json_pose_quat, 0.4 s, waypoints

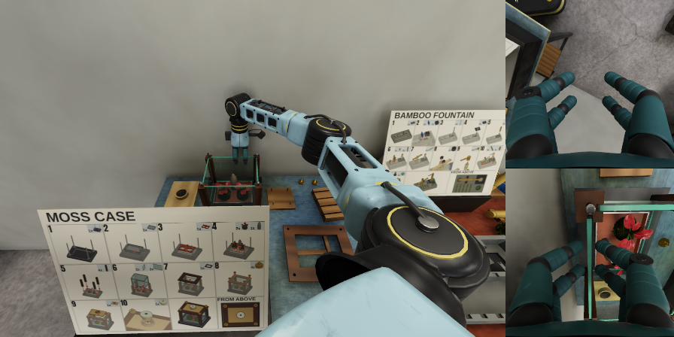R 587 -366 160, -2 3 -100, -79 61 4, 14, tips 18 -15 131, 19 15 131, -19 15 131, -19 -15 131. L 444 393 252, 1 0 -100, 10 100 0, 36, tips 19 26 131, 19 -26 131, -19 -26 131, -19 26 131. Base. Head -39 44. Camera 118 -51 654, 56 -45 -70, -62 -78 0
{"right": {"position": [0.587, -0.366, 0.160], "rotation": [0.004, 0.441, -0.898, -0.019], "gripper": 0.014, "thumb": [0.018, -0.015, 0.131], "index": [0.019, 0.015, 0.131], "middle": [-0.019, 0.015, 0.131], "ring": [-0.019, -0.015, 0.131]}, "left": {"position": [0.444, 0.393, 0.252], "rotation": [0.003, 0.049, 0.999, -0.001], "gripper": 0.036, "thumb": [0.019, 0.026, 0.131], "index": [0.019, -0.026, 0.131], "middle": [-0.019, -0.026, 0.131], "ring": [-0.019, 0.026, 0.131]}, "base": [0.000, 0.000, 0.000], "head": [-0.675, 0.769]}

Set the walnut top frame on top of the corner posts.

{"right": {"position": [0.587, -0.367, 0.172], "rotation": [0.002, 0.441, -0.898, -0.020], "gripper": 0.030, "thumb": [0.018, -0.026, 0.131], "index": [0.019, 0.027, 0.131], "middle": [-0.019, 0.027, 0.131], "ring": [-0.019, -0.027, 0.131]}, "left": {"position": [0.443, 0.393, 0.252], "ring": [-0.019, 0.025, 0.131]}, "base": [0.000, 0.000, 0.001]}
